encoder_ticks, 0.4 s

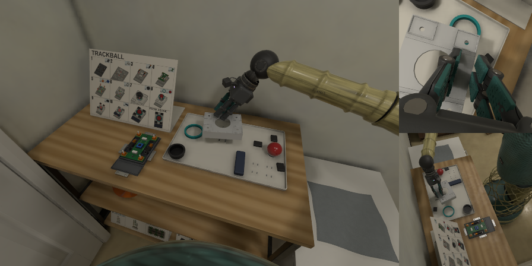R joints 90 30 95 101 107 68 -33, 709 106 916, -9 51 -86, 98 19 1, 25. Torso joints 517. Base. Camera 129 23 1369, 68 20 -70, 29 -96 0
3077,2389,3128,3194,3268,2824,1677,25,517,0,0,2048

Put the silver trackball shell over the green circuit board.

3067,2314,3141,3159,3329,2891,1515,17,517,0,0,2048
